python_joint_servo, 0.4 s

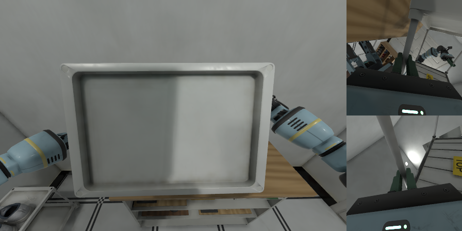R joints 77 45 -61 78 18 69 17, 512 -187 507, -11 80 59, -45 49 -75, 12. L joints 65 61 -70 83 -35 71 24, 441 256 180, -10 -92 -38, 46 -38 80, 12. Torso joints 510. Base. Head 3 36. Camera 111 5 632, 81 4 -58, 5 -100 0
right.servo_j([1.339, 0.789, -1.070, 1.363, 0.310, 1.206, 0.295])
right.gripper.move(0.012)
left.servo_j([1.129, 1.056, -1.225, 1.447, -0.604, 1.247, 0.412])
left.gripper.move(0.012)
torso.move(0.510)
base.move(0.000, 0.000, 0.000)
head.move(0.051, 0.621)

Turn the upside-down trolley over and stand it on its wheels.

right.servo_j([1.419, 0.742, -1.166, 1.255, 0.364, 1.043, 0.570])
right.gripper.move(0.000)
left.servo_j([1.137, 1.154, -1.265, 1.598, -0.482, 1.307, 0.720])
left.gripper.move(0.000)
